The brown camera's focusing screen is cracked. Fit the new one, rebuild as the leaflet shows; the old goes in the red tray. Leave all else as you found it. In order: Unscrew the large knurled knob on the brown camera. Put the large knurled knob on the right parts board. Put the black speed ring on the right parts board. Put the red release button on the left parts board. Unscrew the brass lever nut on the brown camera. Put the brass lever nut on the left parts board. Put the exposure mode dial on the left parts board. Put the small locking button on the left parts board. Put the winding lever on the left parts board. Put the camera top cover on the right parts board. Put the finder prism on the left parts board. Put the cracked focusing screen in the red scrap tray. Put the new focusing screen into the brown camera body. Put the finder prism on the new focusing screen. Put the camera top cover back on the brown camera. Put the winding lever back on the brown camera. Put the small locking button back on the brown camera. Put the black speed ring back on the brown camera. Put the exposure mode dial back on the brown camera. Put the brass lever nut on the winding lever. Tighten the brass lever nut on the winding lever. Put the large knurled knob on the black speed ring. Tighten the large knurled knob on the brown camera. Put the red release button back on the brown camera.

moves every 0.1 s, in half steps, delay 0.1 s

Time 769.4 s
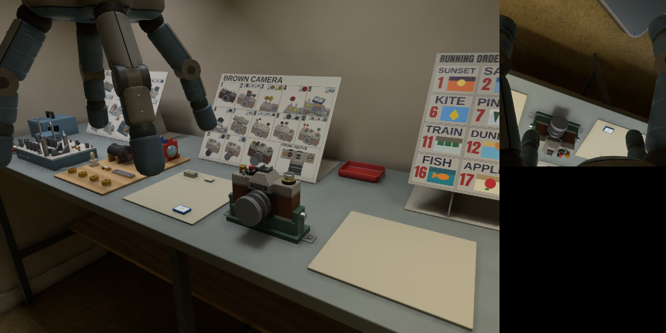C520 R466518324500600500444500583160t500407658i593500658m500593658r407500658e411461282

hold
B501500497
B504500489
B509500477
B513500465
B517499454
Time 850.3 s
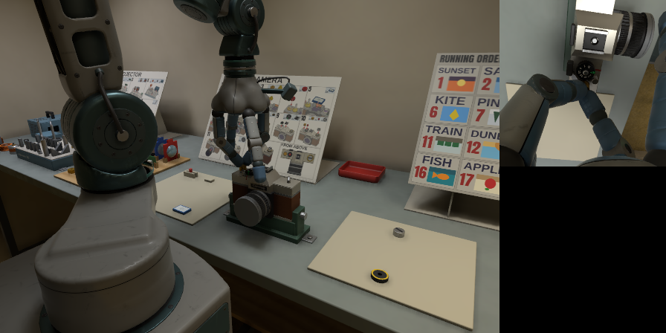C520 R494552402500600500405500467000t500493657i601500654m500508657r403500656e440461362

R500500500500474500500
R501500502500474500500e509504488
R500500500500476500500e521510468
hold
hold
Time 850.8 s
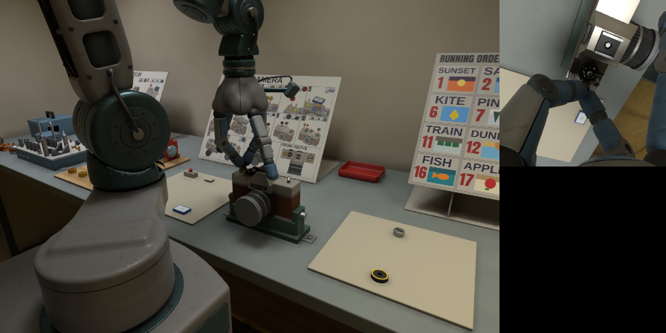C520 R493552402500600500414500448000t500493657i601500654m500508657r403500656e442462359

R500502500500500500500
hold
hold
Rt500520487i502500499m500471478r497500499
Rt500509493i511500493m500484489r487500493
Rt500497499i514500491m500500498r481500488
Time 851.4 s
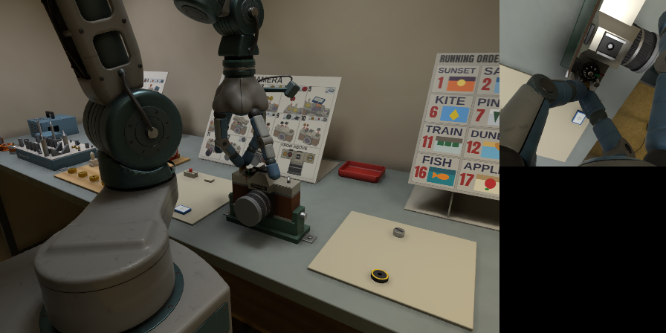C520 R493552402500600500417500445000t500493657i602500654m500508657r402500656e443462358

Rt500492501i519500486m500507501r482500488
Ri515500488m500508501r486500490
Rr489500492
hold
Rm500501501
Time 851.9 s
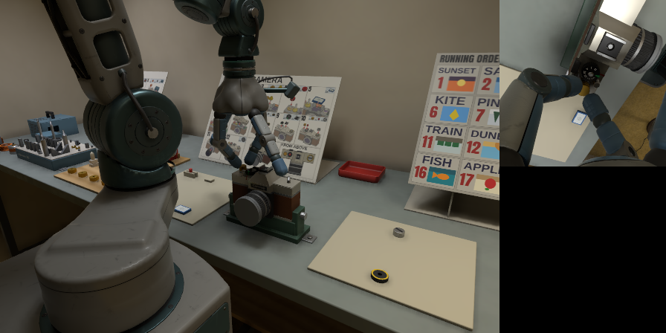C520 R494553402500600500417500445009t500486658i623500639m500514657r379500641e443462358

R500498500500526500500
R500496500500574500500m500499500
R500494500500610500500
R500496500500622500500
R502498499500622500500
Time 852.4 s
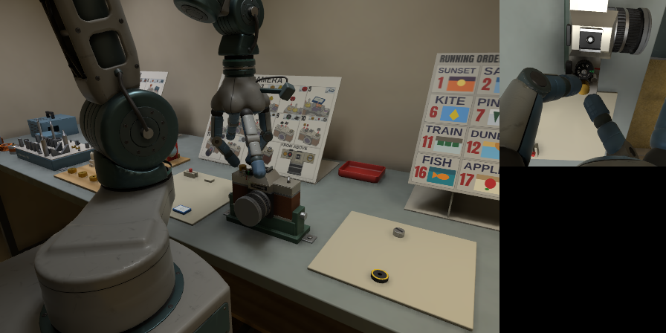C520 R493552402500600500401500487011t500485658i624500638m500515658r376500639e442462359

R500500500500622500500
R500500500500622500500
R500500500500624500500
R500500500500622500500
R500498500502622499500
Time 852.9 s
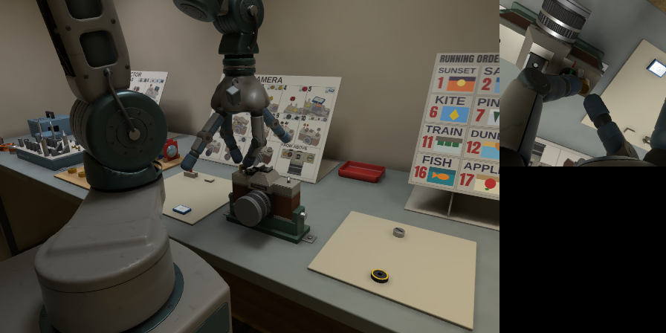C520 R493552402500600499445500584010t500485658i624500638m500515657r376500638e440461361

R500498500502622499500
R500500500501622502500
R502502499501622502500
R502500499500624500500
R500498500500624500500
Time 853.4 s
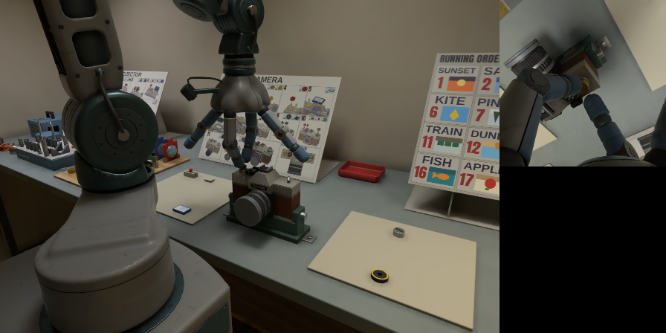C520 R494552402500600500551500586010t500485658i624500638m500515657r376500638e440461362

R500500500500622500500
R500500500500622500500
R500500500502622499500
R500500500502622499500
R500502500501622502500
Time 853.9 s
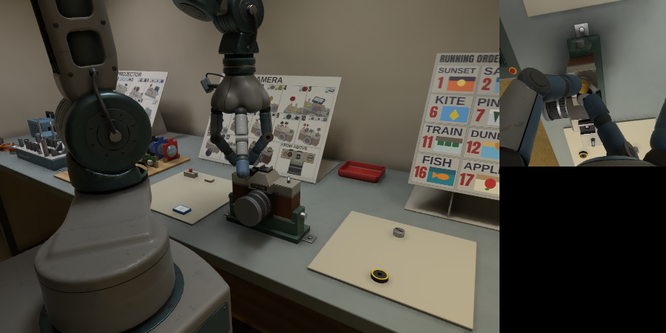C520 R493552402500600500600500491010t500485658i624500638m500515657r376500638e439461363

R500504500501622502500
R500504500500622500500
R500502500500596500500t500506500m500495500
R502502499500548500500
Rt500506500m500495500
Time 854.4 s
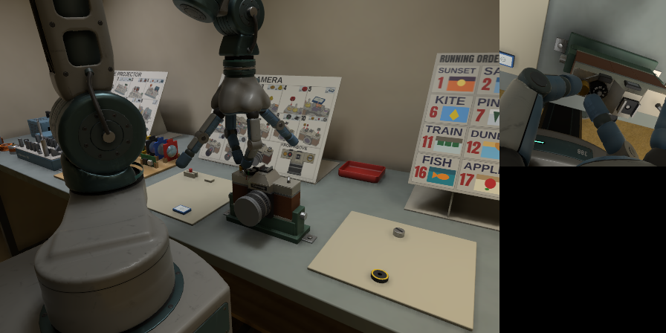C520 R493552402500600500542500409009t500486658i624500638m500514657r376500638e439460363

Rt500505500m500495500
R500500500500474500500t500502499m500498499
R500502500500426500500t500510494i497500503m500486492r501500501
R500502500500390500500t500519488i493500506m500473482r504500504
R499500498500378500500t500524484m500466474r507500506
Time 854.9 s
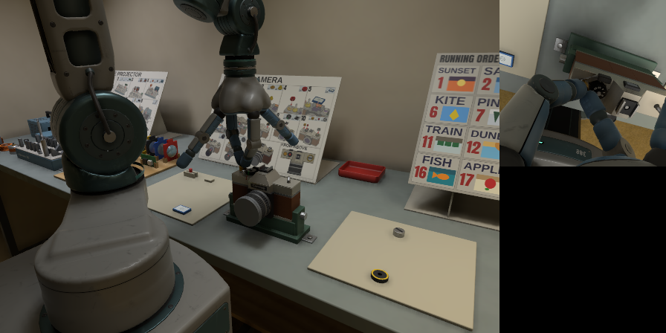C520 R494552402500600500557500418000t500493657i624500638m500508657r376500639e439460363

R500500497500376500500i493500506r507500506e497500502
R500500497500376500500i493500505r507500506
R500500497500378500500i493500505r507500505
R502500499499378498500i493500505r506500505
R502500499499378498500i493500505r505500504
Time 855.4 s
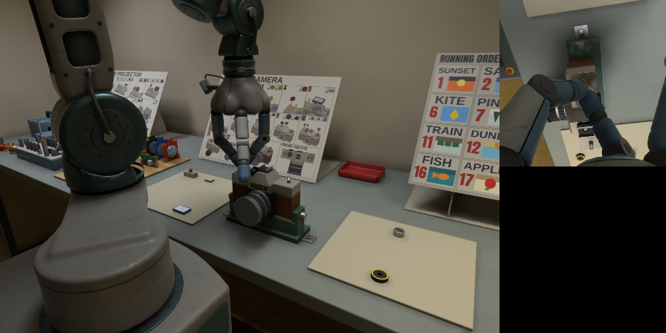C520 R493552403500600501600500505000t500493657i614500646m500508657r385500646e439461363

R502500499500378500500i493500505r506500504
R504500499498378501500i494500504r502500502
R504500499499376498500i497500501
R503500500499376498500i500500499r501500500
R503500500500378500500i499500500r499500500e500500500
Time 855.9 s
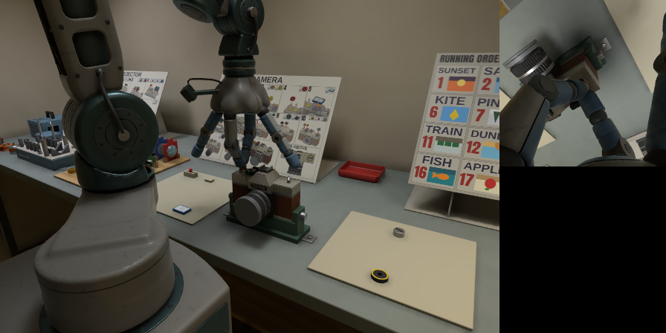C520 R493552402499600500540500592000t500493657i605500653m500508657r392500651e440461362

R503500500500378500500i495500502r501500500
R503500500502378499500i493500503r503500502
R504500502502376499500i494500503r502500501
R502500503500378500500r504500502
R502500503499378498500
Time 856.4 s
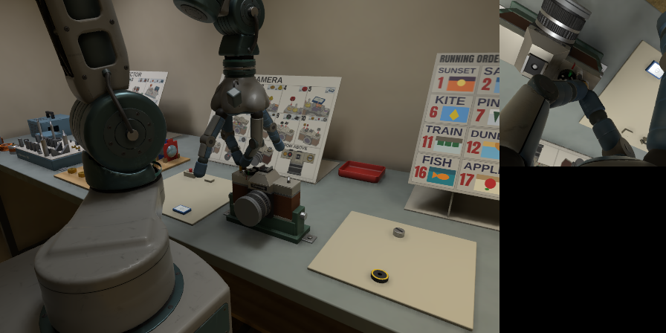C520 R493552402499600500427499568000t500493657i599500655m500508657r394500652e440461361

R502500503502376499500
R501500502502376499500r504500502e503502490
R500500503502376499500
R500500503500404500500
R500500503500452500500r503500501
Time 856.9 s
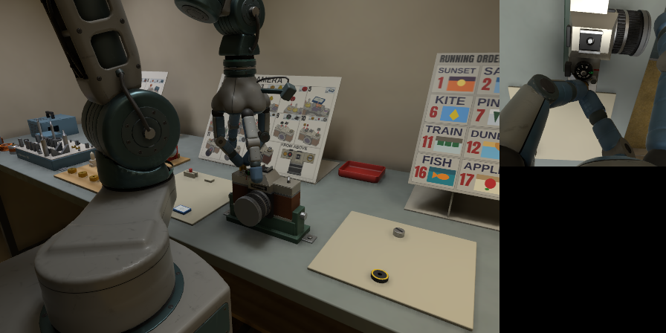C520 R494552402500600500407500464000t500493657i598500656m500508657r398500654e442462358

hold
Rr503500501
hold
Rm500467475
Rt500516489i507500497m500475482r494500497
Rt500503496i515500491m500492494r485500491
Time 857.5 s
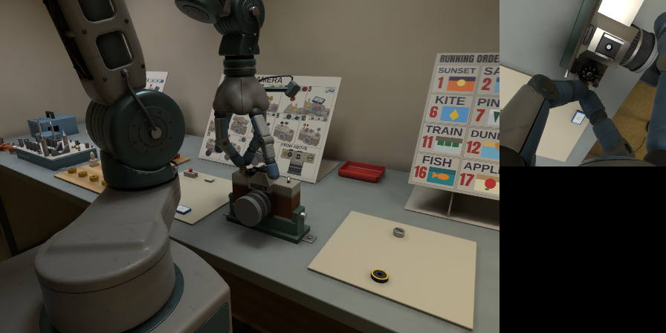C520 R494552402500600499417500445000t500493657i598500656m500508657r402500655e443462357

Rt500493500i519500488m500505500r480500488
Rt500493501i516500489m500507501r484500489
R500500500i514500489r488500491
R500500500500500500500t500497501r491500493
hold
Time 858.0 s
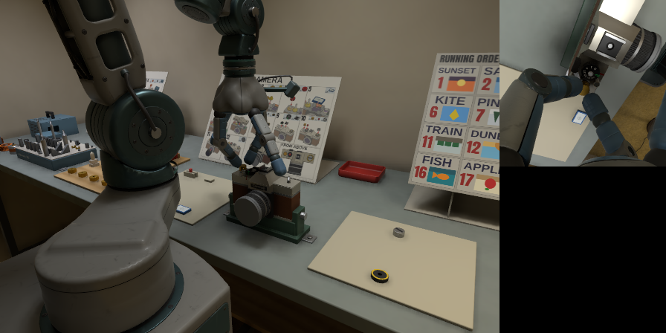C520 R493552402500600500417500445008t500486657i620500641m500514657r381500642e443462357

R500500500500508500500
R499498498500550500500
R500496500500594500500
R500496500500618500500
R502498499500622500500
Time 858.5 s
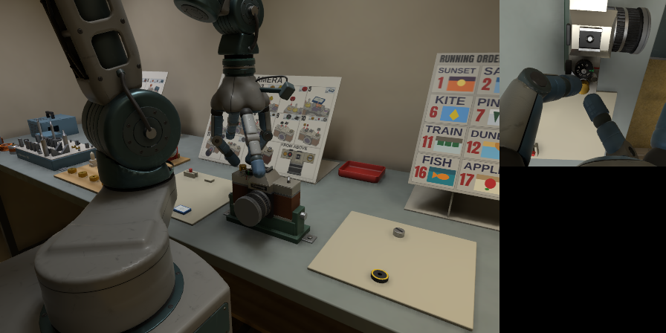C520 R493552402500600500403500476010t500485658i624500638m500514658r376500638e442462358

R500498500500622500500
R500498500500622500500
R500500500500624500500
R500500500500624500500
R500500500500622500500
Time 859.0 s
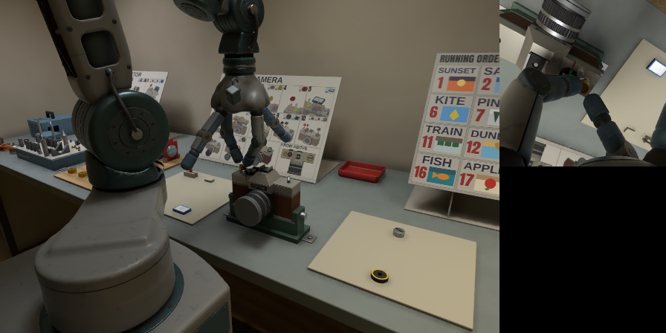C520 R493552402500600500445500584010t500485658i624500638m500514658r376500638e441461360

R500500500500622500500
R500500500502622499500
R500500500502622499500
R502500499501622502500
R502500499501622502500
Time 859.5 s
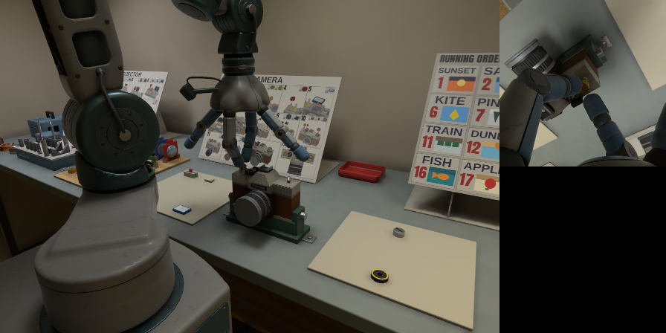C520 R493551402501600500541500591010t500485658i624500638m500514658r376500638e439461361

R500500500500622500500
R500500500500622500500
R500500500500624500500
R500500500500624500500
R500500500502622499500
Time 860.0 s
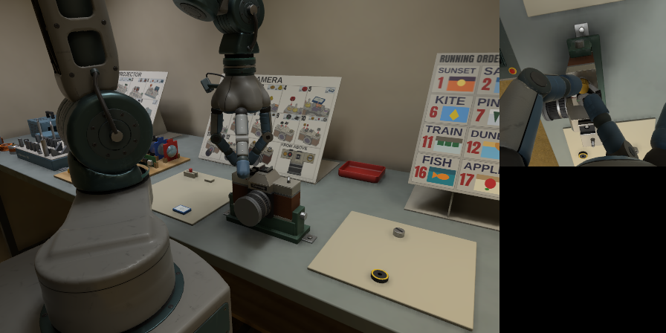C520 R494552402500600500600500503010t500485658i624500638m500514658r376500638e439461363

R500502500502622499500
R500504500500622500500
R500504500501614502500t500505500m500494500
R500502500500572500500
R502500499500528500500t500506500
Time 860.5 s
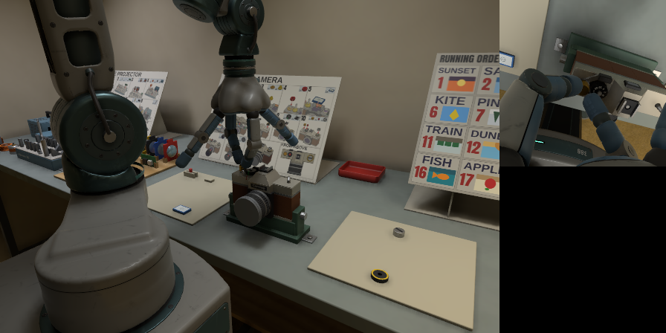C520 R493552402500600500541500409005t500488658i624500638m500512658r376500638e439461363

R500500500t500506500m500494500
Rt500509495i498500502m500486492r502500501
Rt500517489i495500504m500473482r505500504
R500504500500490500500t500524483i493500506m500464472r507500506
R500502500500450500500i493500505r507500505
